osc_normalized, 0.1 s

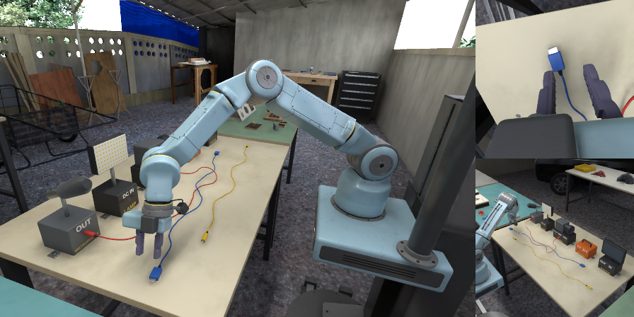R 539 418 64, -6 33 -94, 100 7 -4, 34. Base. Camera 242 806 508, 26 -88 -40, -95 -30 5

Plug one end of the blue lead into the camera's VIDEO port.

[-0.015, -0.001, -0.014, 0.002, -0.014, 0.036, 0.06, 0.000, 0.000, 0.000]
